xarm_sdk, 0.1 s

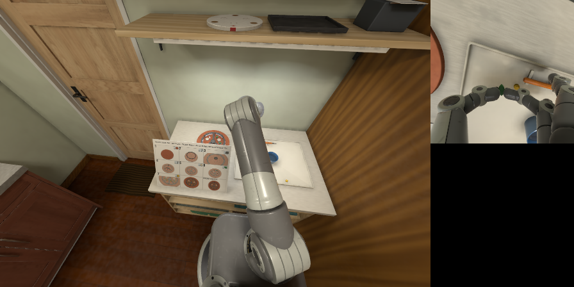R 707 -13 908, 1 -6 -100, 22 -97 6, 5, tips 0 -16 158, 30 100 173, 0 12 160, -30 101 173. Base. Camera 16 164 1702, 63 6 -77, 10 -100 0
arm.set_servo_cartesian([707.4, -13.5, 908.4, 176.7, 0.2, 12.9])
arm.set_gripper_position(31)
arm.move_thumb(0.0, -16.4, 157.7)
arm.move_index(30.3, 100.1, 173.1)
arm.move_middle(0.0, 12.4, 160.4)
arm.move_ring(-30.3, 100.9, 173.4)
base.move(0.0, 0.0, 0.0)

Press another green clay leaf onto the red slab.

arm.set_servo_cartesian([716.1, 42.4, 908.2, 176.9, 0.1, 18.3])
arm.set_gripper_position(0)
arm.move_thumb(0.0, -13.7, 156.1)
arm.move_index(30.3, 100.2, 173.0)
arm.move_middle(0.0, 7.0, 157.9)
arm.move_ring(-30.3, 100.5, 173.5)
